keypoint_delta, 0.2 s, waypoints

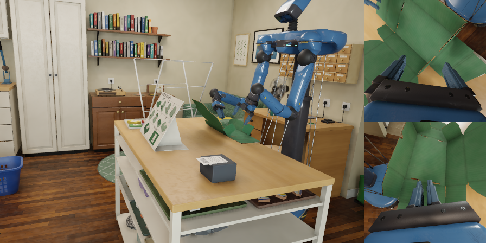R 313 404 2004, 22 69 -69, -78 -30 -55, 14. L 390 355 1739, -32 89 32, 61 46 -65, 94. Base. Camera 1309, 1 22 98, 100 -5 0

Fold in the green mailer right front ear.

R502511538493474471485479483 L476501570498495444518532479 B500500500
